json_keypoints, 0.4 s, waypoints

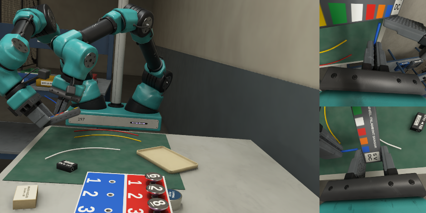R 765 -197 93, -1 72 -69, 100 0 -1, 34. L 687 -170 102, 0 -31 -95, 0 -95 31, 3. Camera 1673 12 347, -97 13 -20, 11 99 10
{"right": {"points": [765.8, -283.7, 175.9, 737.5, -197.0, 93.3, 791.8, -196.9, 92.6]}, "left": {"points": [687.2, -132.5, 216.1, 686.8, -180.8, 105.7, 686.9, -158.9, 98.5]}}

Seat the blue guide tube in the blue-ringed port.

{"right": {"points": [765.7, -282.9, 175.9, 754.8, -196.2, 93.1, 774.8, -196.2, 92.8]}, "left": {"points": [694.3, -132.8, 216.0, 693.8, -179.1, 104.9, 693.8, -160.1, 98.8]}}
